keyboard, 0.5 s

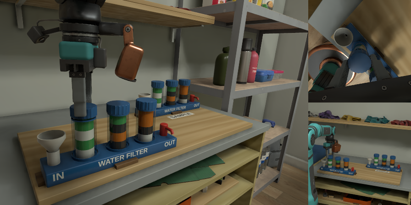R -135 113 389, 0 100 0, -13 0 99, 49. Camera 267, 1 25 97, 100 -5 0

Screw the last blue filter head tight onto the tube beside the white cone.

> d1 w1 e25 x8
